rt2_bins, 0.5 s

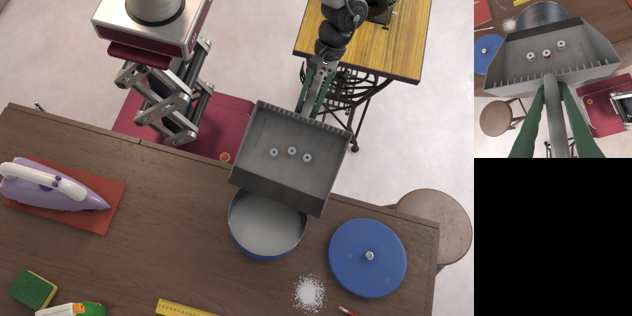R 520 -210 175, -5 -49 -87, -100 10 0, 17. Camera 490 -718 1038, -11 36 -92, 96 29 0

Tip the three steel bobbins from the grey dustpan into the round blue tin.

0 126 99 181 198 120 127 254
